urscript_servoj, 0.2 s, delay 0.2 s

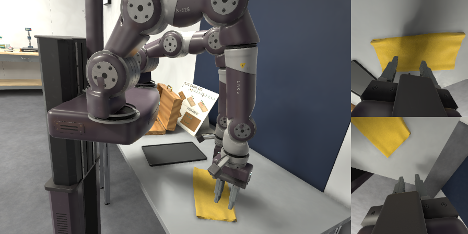R joints 6 28 40 101 2 11 -68, 378 -221 156, -1 1 -100, 87 -50 -1, 29. L joints -23 64 5 103 -1 8 9, 406 39 80, 0 0 -100, -27 -96 0, 60. Torso joints 899. Base. Camera 225 -722 562, -1 94 -34, 99 4 9
servoj([0.1030, 0.4844, 0.7007, 1.7680, 0.0341, 0.1928, -1.1848]) # right
rq_move(175) # right
servoj([-0.4101, 1.1160, 0.0828, 1.8025, -0.0235, 0.1395, 0.1575]) # left
rq_move(91) # left
set_torso([0.899])
set_base([0.000, 0.000, 0.0000])

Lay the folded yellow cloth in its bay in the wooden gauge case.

servoj([0.1010, 0.4866, 0.6994, 1.7667, 0.0266, 0.1948, -1.1765]) # right
servoj([-0.4743, 1.1064, 0.0910, 1.8089, 0.0015, 0.1333, 0.4636]) # left
set_base([0.000, 0.000, -0.0001])
